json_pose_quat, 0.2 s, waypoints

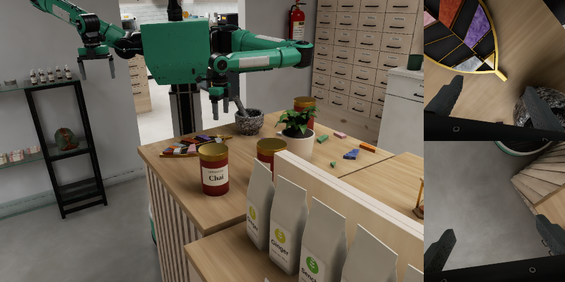R 392 -311 289, 0 0 -100, 0 100 0, 110. L 465 190 120, 1 0 -100, -88 48 -1, 83. Base. Camera 1763 156 581, -91 -1 -41, 2 100 -5
{"right": {"position": [0.392, -0.311, 0.289], "rotation": [0.001, 0.000, -1.000, -0.001], "gripper": 0.110}, "left": {"position": [0.465, 0.190, 0.120], "rotation": [0.002, -0.510, 0.860, -0.003], "gripper": 0.083}, "base": [0.000, 0.000, 0.000]}

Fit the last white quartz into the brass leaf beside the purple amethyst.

{"left": {"position": [0.467, 0.248, 0.124], "rotation": [-0.001, -0.593, 0.805, 0.000]}}
